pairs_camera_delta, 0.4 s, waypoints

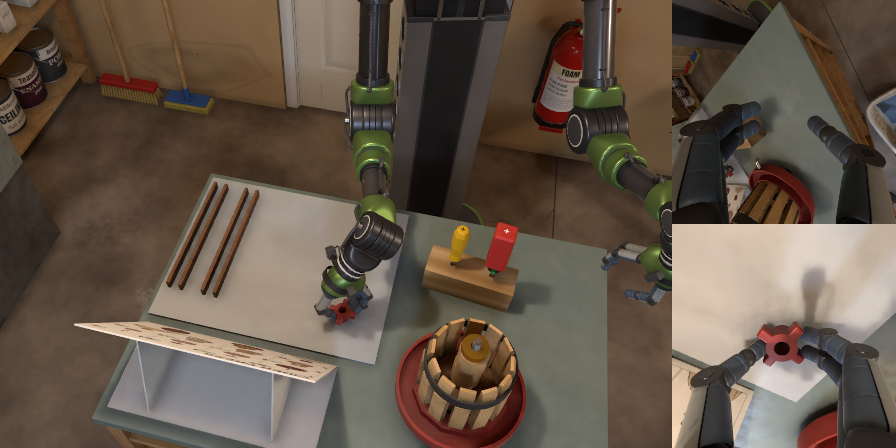R 15 181 1367, 1 60 80, 91 -34 25, 35, tips 0 -26 145, 12 26 146, -12 26 146. L 568 107 1285, -29 25 93, 52 85 -7, 52, tips 0 35 146, 12 -34 146, -12 -34 147. Base. Camera 1233, 0 -60 -80

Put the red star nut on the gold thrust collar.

R: position x=+1 y=-16 z=-23 rotation rx=+0.0 ry=-0.3 rz=-0.4 grip=-16 thumb thumb_x=+0 thumb_y=+16 thumb_z=-6 index index_x=+0 index_y=-12 index_z=-4 middle middle_x=+0 middle_y=-12 middle_z=-4 | L: position x=+0 y=+0 z=+0 grip=+1 thumb thumb_x=+0 thumb_y=+1 thumb_z=+0 index index_x=+0 index_y=+0 index_z=+0 middle middle_x=+0 middle_y=+0 middle_z=+0 | base forward=+0 left=+0 turn_left=+0.0
